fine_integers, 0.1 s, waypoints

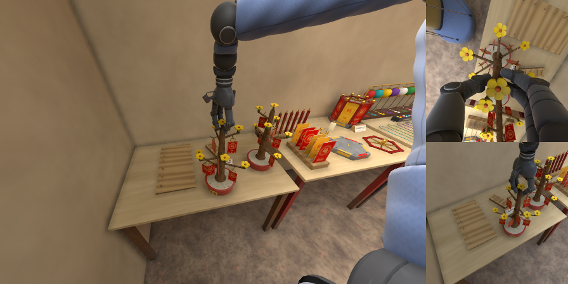R 654 -174 402, 0 -1 -100, 97 25 0, 17, tips 0 -22 176, 15 16 178, -15 20 178. Base. Head -12 37. Camera 141 -23 726, 78 -16 -60, -21 -98 0
65413,-17410,40202,19201,24827,-75,1745,0,-2194,17642,1517,1607,17758,-1517,1995,17840,0,0,0,-2107,6446

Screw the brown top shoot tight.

65309,-17476,42948,19220,24816,-89,4762,0,-3942,17640,1517,3619,17756,-1517,3667,17794,-6,7,7,-2087,6451
